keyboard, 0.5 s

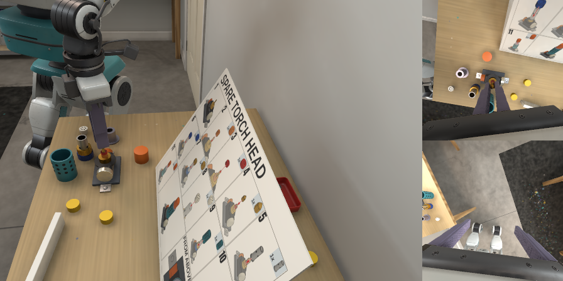R -673 268 692, 0 100 0, -95 0 32, 128. L -211 447 538, 0 100 0, 49 0 -87, 14. Base. Camera 547, 4 63 78, 100 -6 0

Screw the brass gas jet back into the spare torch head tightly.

L> f6 x14
